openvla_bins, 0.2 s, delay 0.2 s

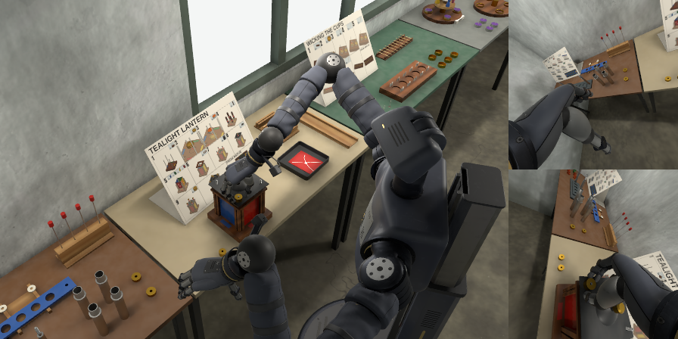R -47 82 1482, 0 70 71, -96 21 -20, 27, tips 15 26 125, 24 68 125, 7 68 125, -10 39 64, -21 39 59. L -93 269 1065, 0 71 70, 97 18 -18, 96, tips 15 12 123, 21 -106 124, 4 -106 125, -13 -107 122, -28 -104 102. Base. Camera 1287, 0 -71 -70

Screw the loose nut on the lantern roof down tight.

128 128 128 128 89 90 71 128 128 128 128 128 128 128 128 128 128 129 129 128 128 128 128 128 128 128 128 128 255 128 128 128 128 128 128 128 128 128 128 128 128 128 128 128 128 128 128
